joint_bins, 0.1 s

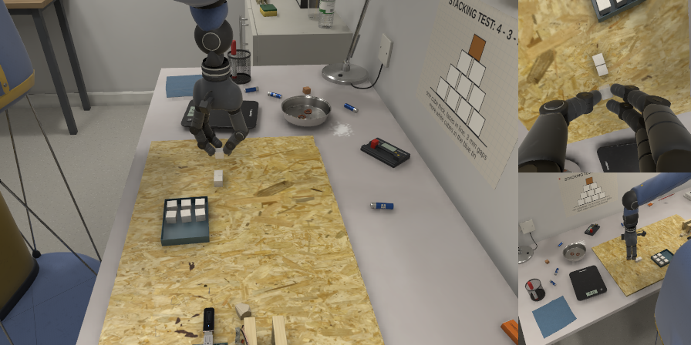R joints 101 5 -111 106 -67 5 16, 626 149 81, 0 1 -100, -99 11 0, 11, tips 0 -17 176, 15 19 178, -15 14 177. Torso joints 636. Base. Camera 888 -633 613, -17 78 -60, 98 21 0

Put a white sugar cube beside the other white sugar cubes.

128 129 128 129 128 127 128 0 128 128 128 128 128 128 128 128 128 128 128 128 128
